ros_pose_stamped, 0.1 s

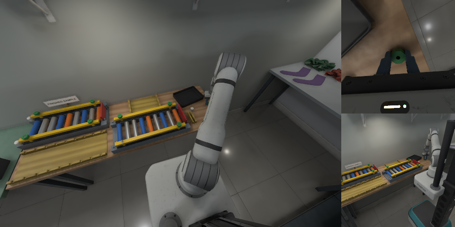R 550 -367 11, 0 0 -100, -34 -94 0, 29. Base. Camera -4 129 740, 59 -17 -79, -28 -96 0
pose: {position: {x: 0.5498, y: -0.3670, z: 0.0111}, orientation: {x: 0.985, y: -0.175, z: -0.002, w: 0.000}}
gripper: {position: 0.0287}
base: {forward: 0.0000, left: 0.0000, turn_left: 0.000}

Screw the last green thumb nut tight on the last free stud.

pose: {position: {x: 0.5499, y: -0.3671, z: 0.0146}, orientation: {x: 0.985, y: -0.175, z: -0.002, w: 0.000}}
gripper: {position: 0.0215}
base: {forward: 0.0001, left: 0.0000, turn_left: 0.001}
